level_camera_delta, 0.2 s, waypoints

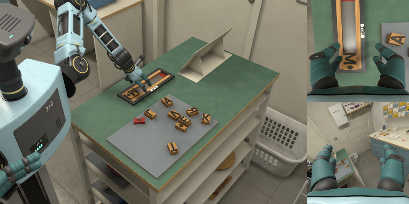R -193 481 304, 89 10 45, 39 34 -85, 112, tips 19 -66 131, 19 66 131, -19 66 131, -19 -66 131. L -67 945 1218, 33 89 33, 71 0 -71, 79, tips 18 48 131, 19 -48 131, -19 -49 131, -19 48 131. Base. Camera 1032, 0 66 75, 100 0 0

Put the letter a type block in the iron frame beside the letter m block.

R501500501500500500500 L566499474500512499501t500500500i500500500r500500500 B500500500
